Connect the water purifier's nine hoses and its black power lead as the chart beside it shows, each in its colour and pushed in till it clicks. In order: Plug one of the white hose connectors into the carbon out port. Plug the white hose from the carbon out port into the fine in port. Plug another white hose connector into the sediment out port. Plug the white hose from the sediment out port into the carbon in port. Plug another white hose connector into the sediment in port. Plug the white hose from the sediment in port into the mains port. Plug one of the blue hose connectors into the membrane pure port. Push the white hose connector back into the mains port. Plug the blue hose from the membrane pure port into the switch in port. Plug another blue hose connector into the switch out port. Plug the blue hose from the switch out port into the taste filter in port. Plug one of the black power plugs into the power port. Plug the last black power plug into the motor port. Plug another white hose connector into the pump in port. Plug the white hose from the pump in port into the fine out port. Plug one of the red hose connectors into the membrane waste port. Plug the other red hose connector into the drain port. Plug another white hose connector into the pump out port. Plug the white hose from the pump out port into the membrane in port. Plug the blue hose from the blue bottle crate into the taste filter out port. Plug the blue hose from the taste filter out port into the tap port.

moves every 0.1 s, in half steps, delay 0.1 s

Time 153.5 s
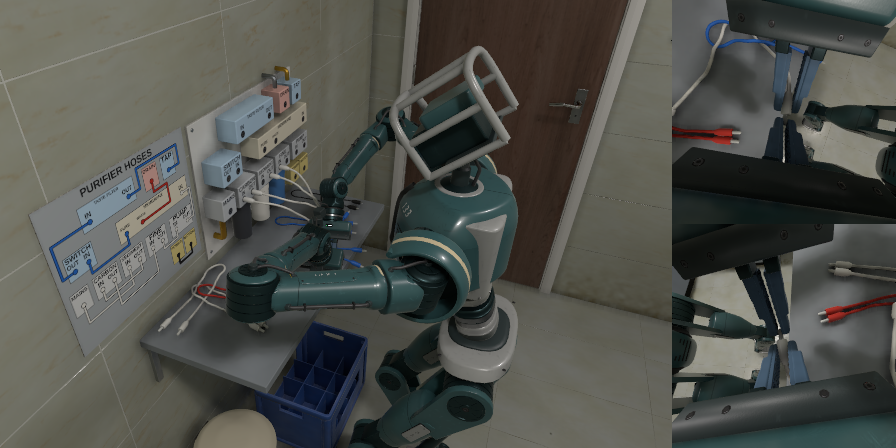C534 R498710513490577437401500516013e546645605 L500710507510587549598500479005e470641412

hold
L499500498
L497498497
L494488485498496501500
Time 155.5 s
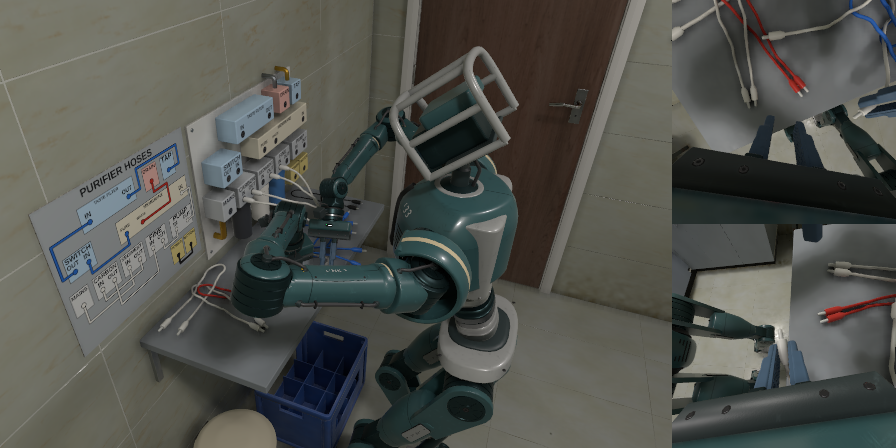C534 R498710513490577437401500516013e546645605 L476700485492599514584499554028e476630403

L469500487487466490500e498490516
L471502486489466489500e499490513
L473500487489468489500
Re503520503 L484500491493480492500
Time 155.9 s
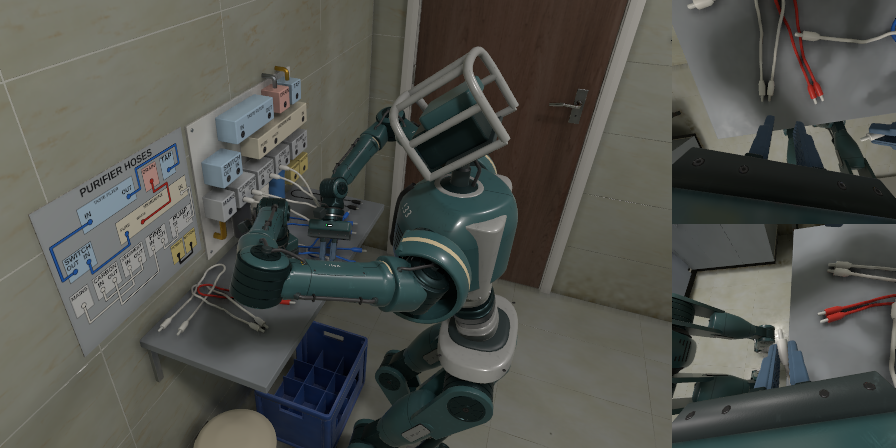C534 R498710513490577437401500516013e546645605 L469700482498600502566500575028e475628407

Re507540506 L495500498497492497500
Re510548509
R500500500e511548506 L500500500e500498500
Re510550504 Le499502498
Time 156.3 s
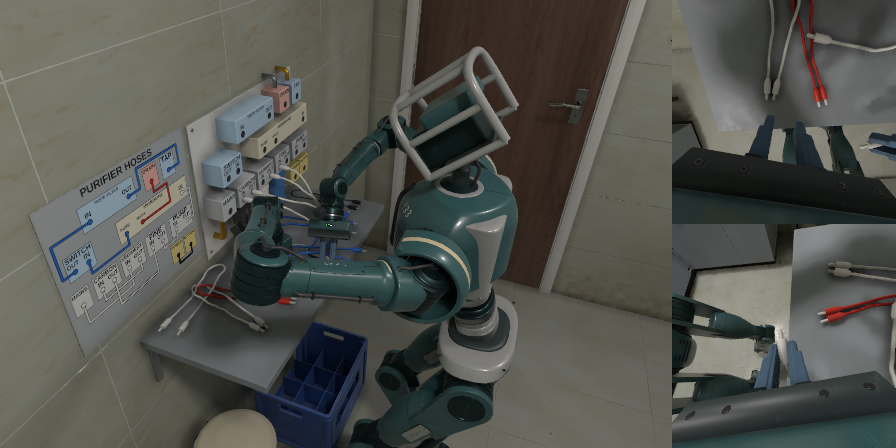C534 R498710513490577437401500516013e548654606 L468700481499600501563500578028e475628408

R497500497e507548501 L497500499500498500500
R484500493500504500500e493532492 L489500494496486495500
R468498485500508500500e478510487 L478500489494472490500
R451498479498512501500e467498481 L475500486492466486500
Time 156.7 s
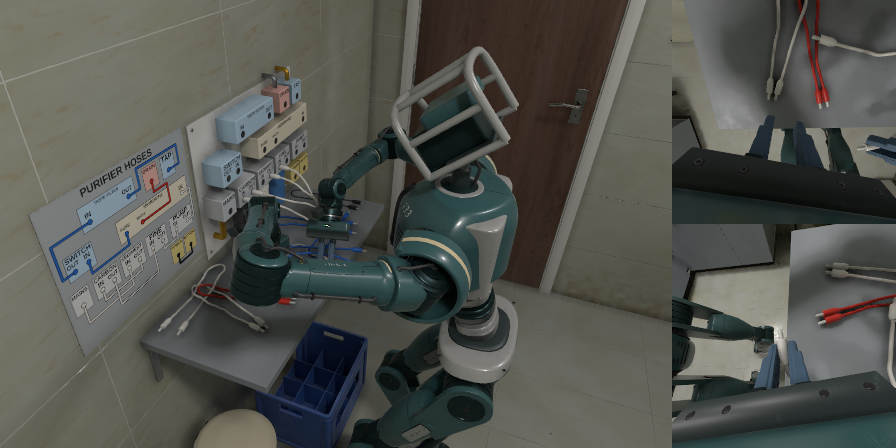C534 R496710512489577437402501518013e549661606 L466700481501600499557500582028e475628408

R439496472499514503500 L475498486492464486500
R429496468499518503500 L477498485492466486500
R419494465498520501500 L478500487494466485500
R415490465498522501500 L478500487496466484500
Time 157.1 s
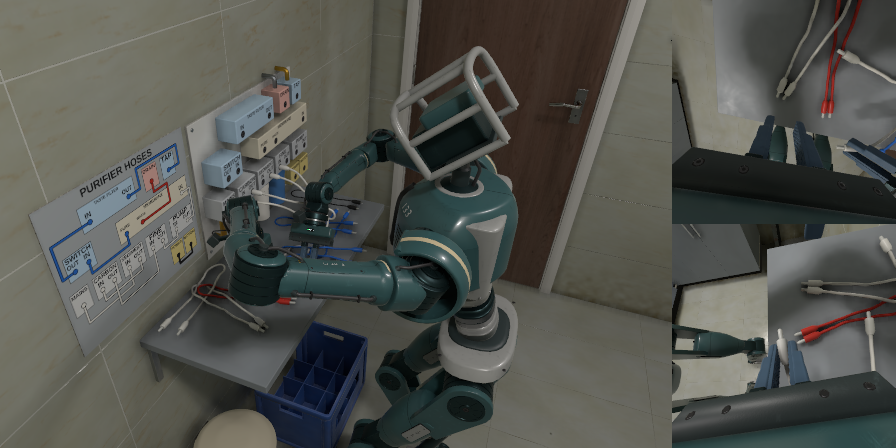C534 R480709505481576438405501530013e537661598 L461699477515599495531500595028e474630409

R412486464499524503500 L480498487496464484500
R412482464499526503500 L481498486499464486500
R411476466499528503500e451478448 L481500486499466486500e500504496
R413470470499532503500 L481498486500466483500
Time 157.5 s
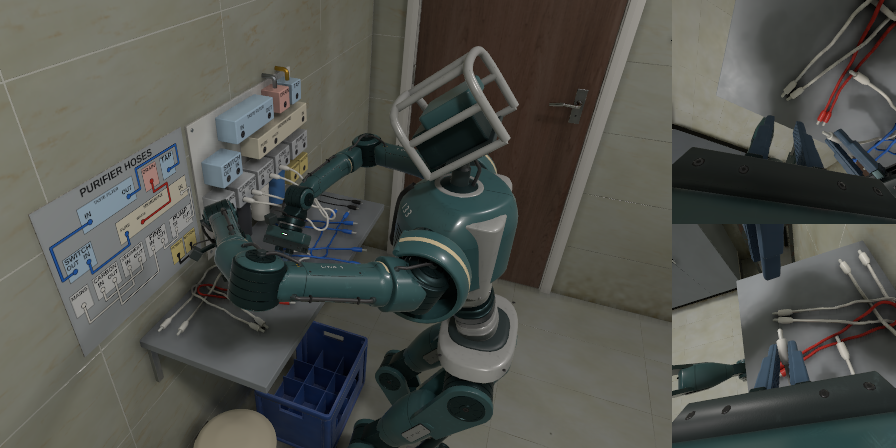C534 R461705497469575441412501547013e526658587 L456699474527596499505500600028e473632408

R414462474499532503500 L482496488500466483500
R420454478499534503500 L484498487502466484500
R427446484498536505500 L485498489503466486500
R438438490498536505500 L485498489503464486500
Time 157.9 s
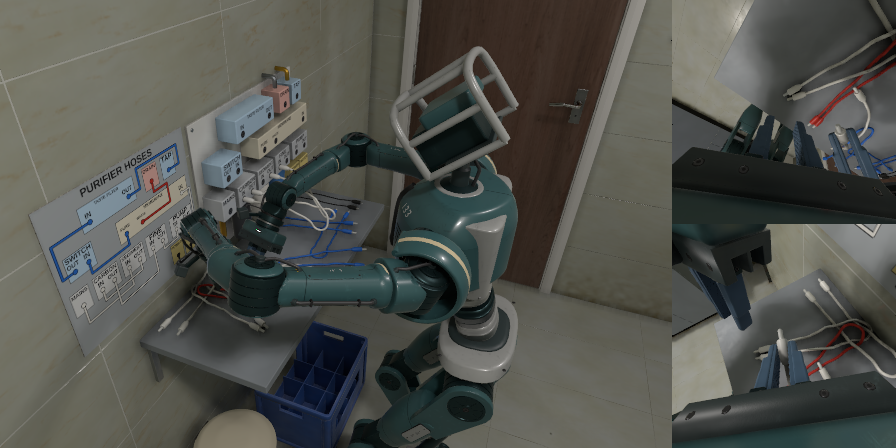C534 R444696492454573450426500568013e518652577 L453699472537592508480500598028e473634406

R449432497500534504500 L485498489505464485500
R459424506500536504500 L484498487507466484500
R470416510497536503500 L484498487507466484500e508508477
R479410517499536503500 L485498489507466486500
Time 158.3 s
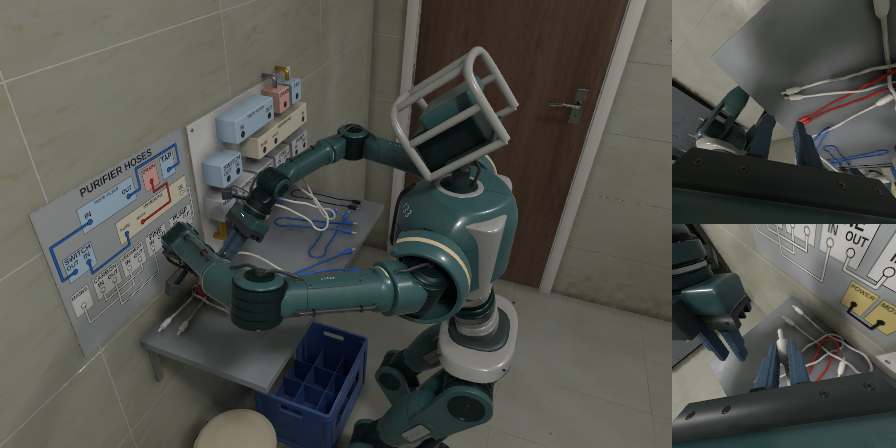C534 R436682492442572461443500582013e516645572 L450698470543588520458500591028e474637403

R487406520500536504500 L485496489507466486500
R489404522500534504500 L482498488509464486500
R491406521499532503500 L481498490510464487500
R492410518499530503500 L483498490511466489500
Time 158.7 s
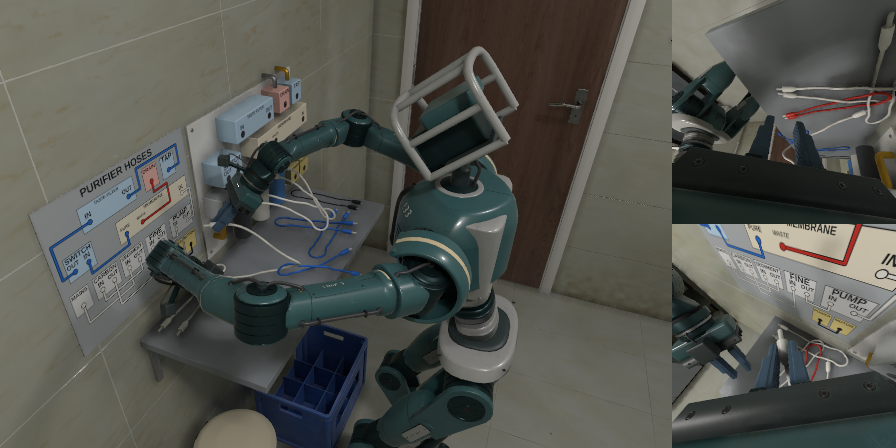C534 R433659497432570477469500595013e517630567 L446697467544581539433500574028e477640396

R495414515501526504500e509446473 L480496488513466490500
R496420512501522504500e507450469 L480496488513466490500
R497424508501520502500e510458470 L480496488513466490500
R497428508498516501500e507464469 L481498490512468491500
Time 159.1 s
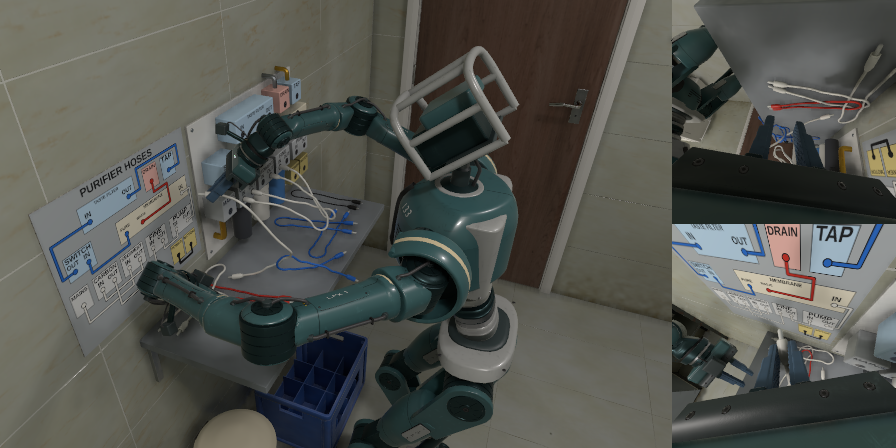C534 R432644499428569489484500599013e519622563 L442697465538574555418500557028e479642391

R498430505501514502500e508466471 L484498491510472494500
R498434505501512502500e507470469 L489498494509478496500e516516476
R499438503501510502500e507472469 L491498495507486497500
R499442503500510500500e509474468 L494500496504492499500
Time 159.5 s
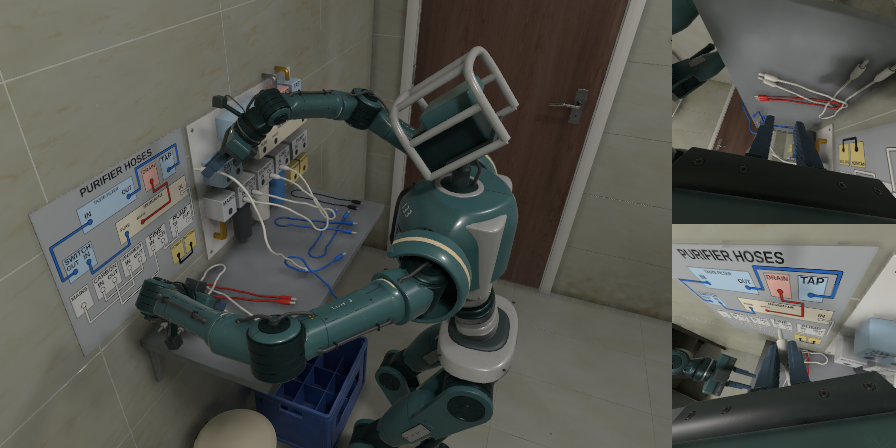C534 R432628501427568496495500600013e521613555 L439696463530568567408500540028e483646384

R499444503500508500500 L496498500502494499500
R501446502501508502500
R501446502501508502500
R500446500501508502500 L500500500
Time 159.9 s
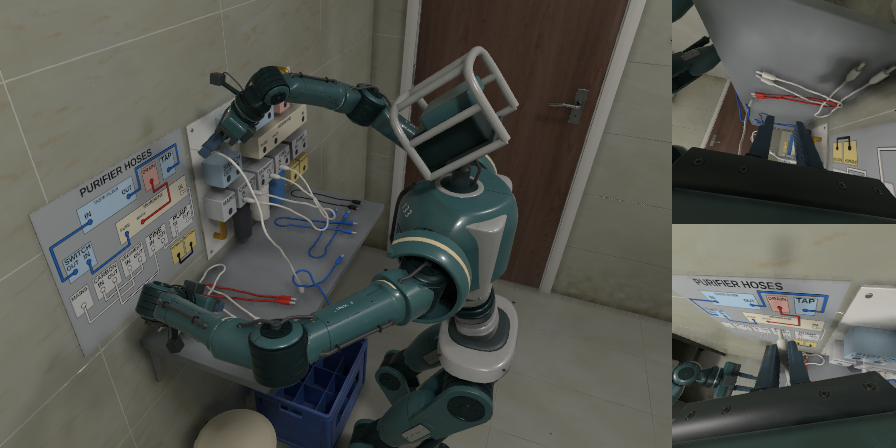C534 R432617501426568501500500600013e522610549 L438696463528567569407500538028e484646383

R498444501500508500500
R498444501501506502500
R500446500501506502500
R501454502501506502500
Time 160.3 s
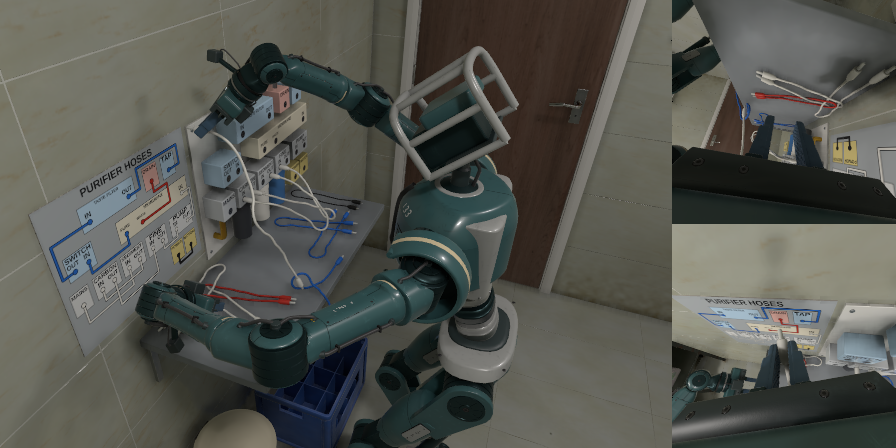C534 R431605501426567504505499600013e524606540 L438696463528567569407500538028e484646383

R500466500500506500500
R500478500e512490461
R500486500e513492478
hold
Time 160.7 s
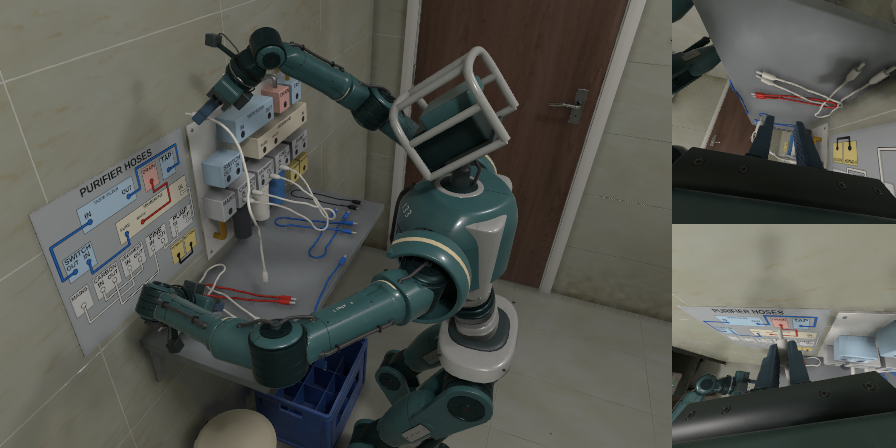C534 R432598502426567507509499600013e527603529 L438696463528567569407500538028e484646383

hold
hold
hold
hold
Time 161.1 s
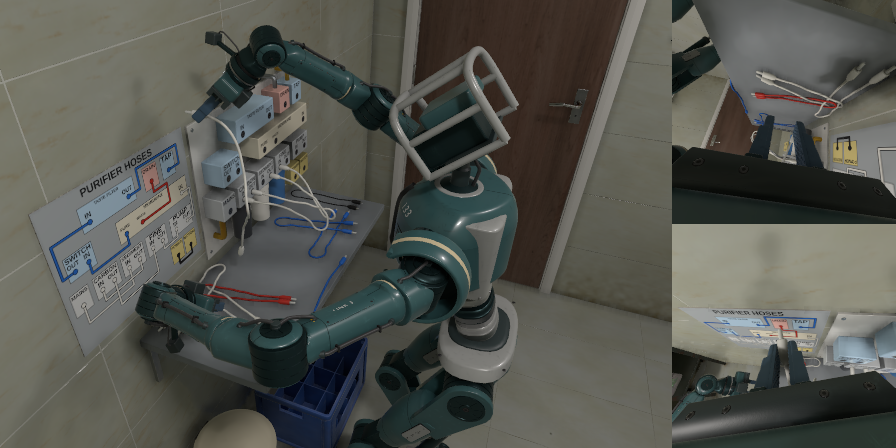C534 R432598502426567507509499600013e527603529 L438696463528567569407500538028e484646383

hold
hold
hold
hold
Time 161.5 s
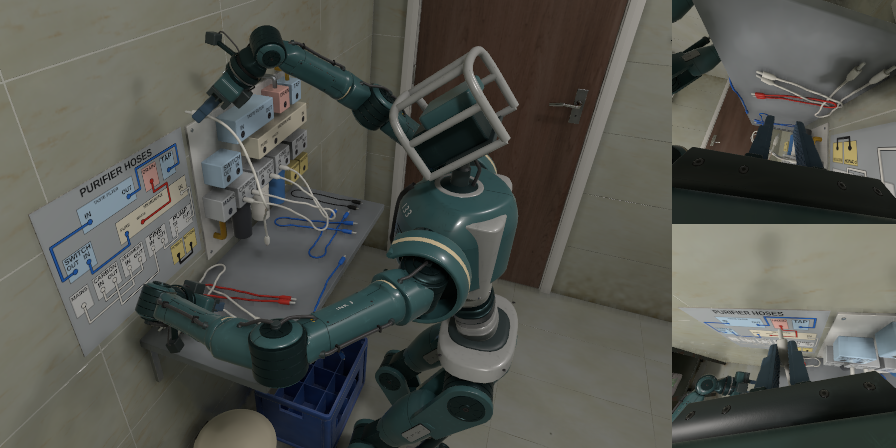C534 R432598502426567507509499600013e527603529 L438696463528567569407500538028e484646383

hold
hold
hold
hold
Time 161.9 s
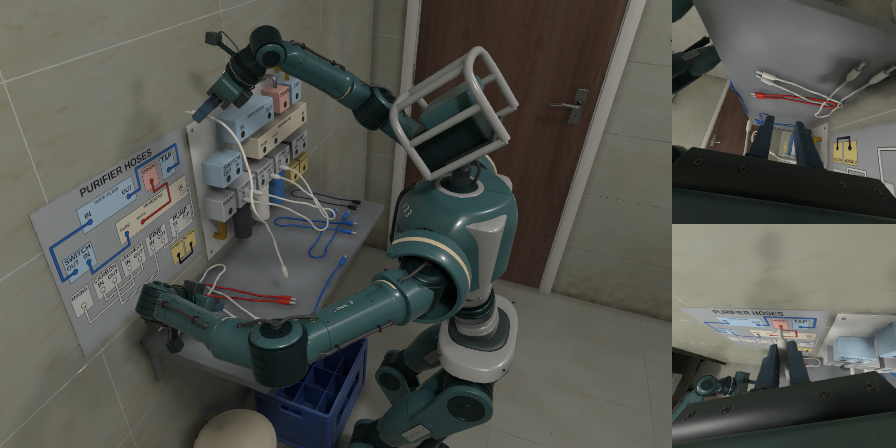C534 R432598502426567507509499600013e527603529 L438696463528567569407500538028e484646383

hold
hold
hold
hold
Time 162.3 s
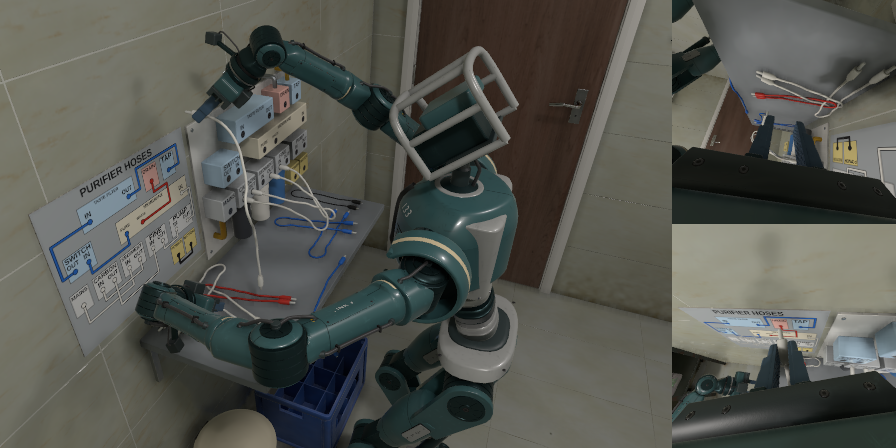C534 R432598502426567507509499600013e527603529 L438696463528567569407500538028e484646383

hold
hold
hold
hold
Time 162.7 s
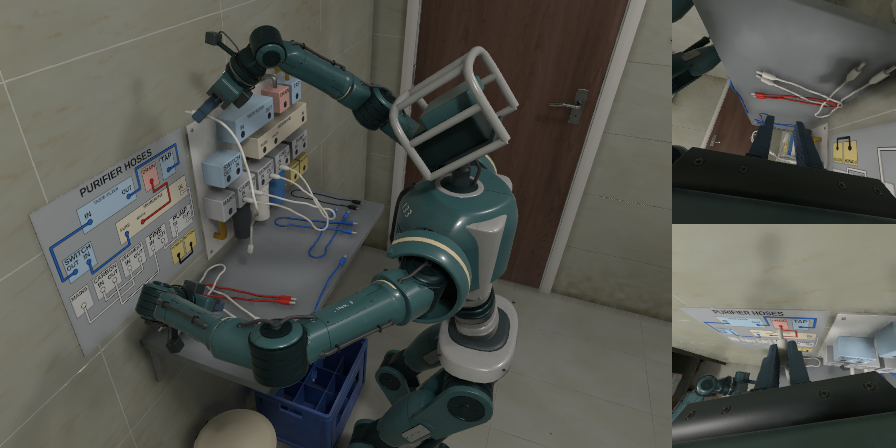C534 R432598502426567507509499600013e527603529 L438696463528567569407500538028e484646383

hold
hold
hold
hold
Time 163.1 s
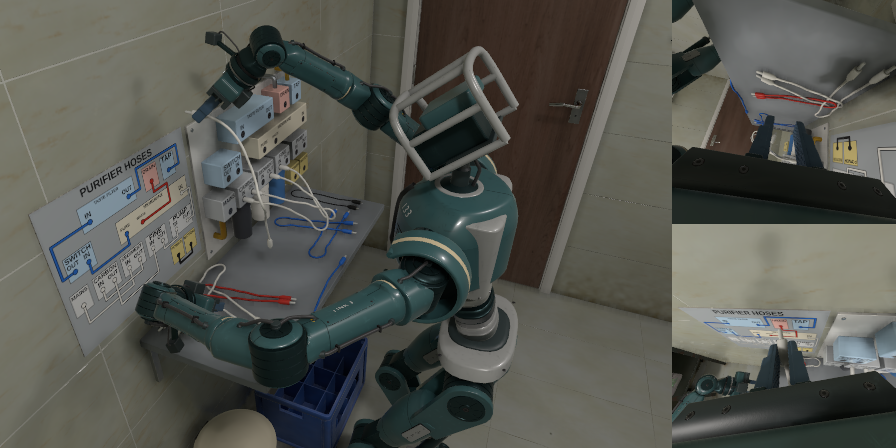C534 R432598502426567507509499600013e527603529 L438696463528567569407500538028e484646383

hold
hold
hold
hold
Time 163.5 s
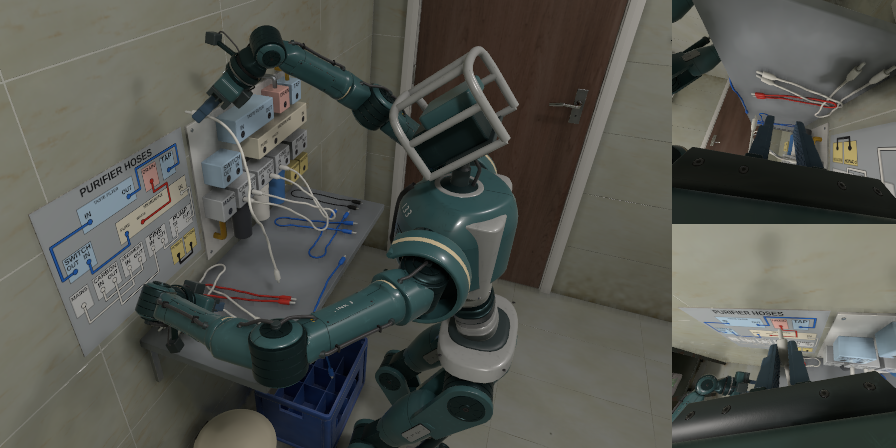C534 R432598502426567507509499600013e527603529 L438696463528567569407500538028e484646383

hold
hold
hold
hold
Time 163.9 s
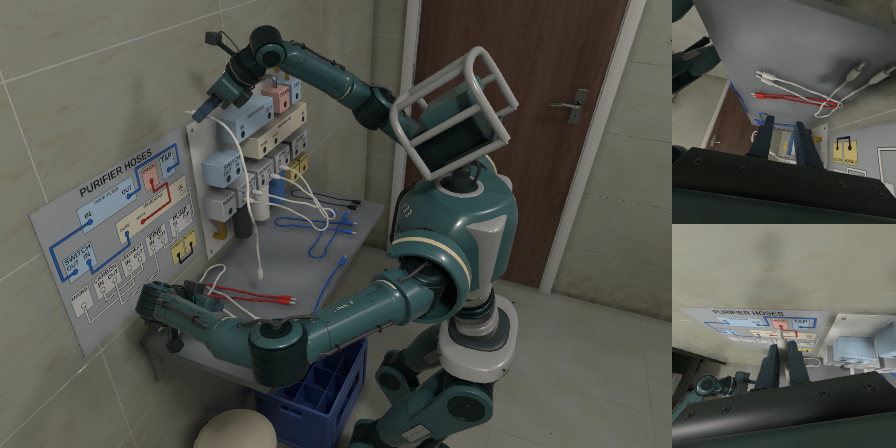C534 R432598502426567507509499600013e527603529 L438696463528567569407500538028e484646383

hold
hold
hold
hold
